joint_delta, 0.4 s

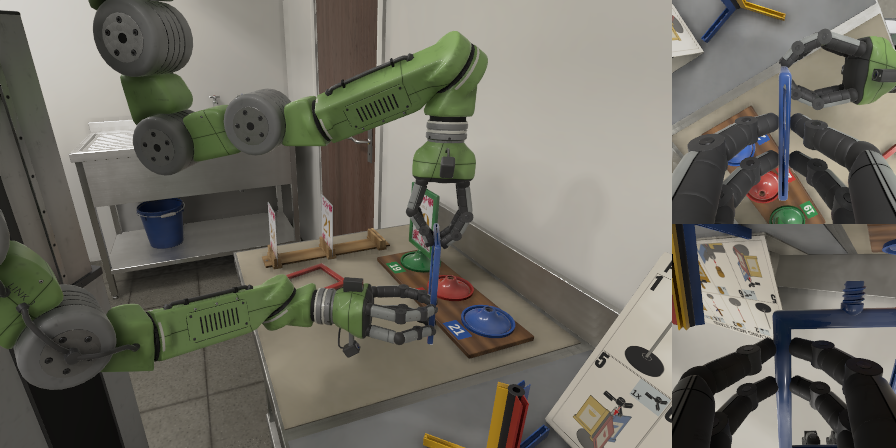R joints -53 5 6 70 65 62 170, 558 106 143, 100 2 1, -1 99 -10, 8, tips 18 -13 146, 18 11 146, -18 11 146, -18 -13 146. L joints -1 7 84 21 66 -147 63, 564 169 255, -1 -10 -99, -100 0 1, 7, tips 19 11 147, 18 -12 147, -18 -11 148, -18 11 148. Torso joints 821. Base. Camera 540 -463 541, -20 90 -40, 98 21 -2

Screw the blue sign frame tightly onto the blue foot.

R498497501503500503498492t500499500i500501500m500501500r500499500 L500499500500500500500493t500477486i500532480m500534478r500467479 B500500500
